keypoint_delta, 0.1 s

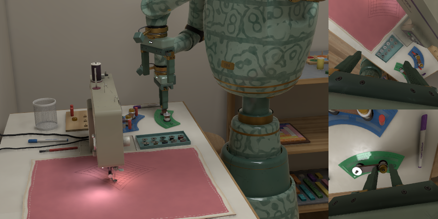R -15 647 1927, 0 100 1, -26 -1 97, 29. L -28 444 1605, 0 100 0, -63 0 78, 110. Base. Camera 696, -1 33 94, 100 2 0

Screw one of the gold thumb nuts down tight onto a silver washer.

R500499501522500511480501487 L500500500 B500500500
